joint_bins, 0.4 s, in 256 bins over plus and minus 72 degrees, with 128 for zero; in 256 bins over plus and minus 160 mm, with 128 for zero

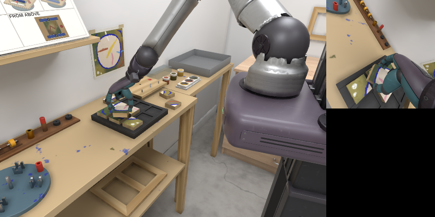R joints 50 60 34 105 38 -8 -88, 540 -126 938, -4 -4 -100, 98 20 -5, 51, tips 14 14 124, 23 79 125, 6 80 125, -10 43 56, -22 42 51. Torso joints 847. Base. Camera 154 585 1385, 25 -84 -49, -95 -30 2

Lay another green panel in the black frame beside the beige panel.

136 130 124 115 100 173 99 97 128 128 128 128 128 128 128 128 128 128 128 128 128 128 128 128 128 128 128
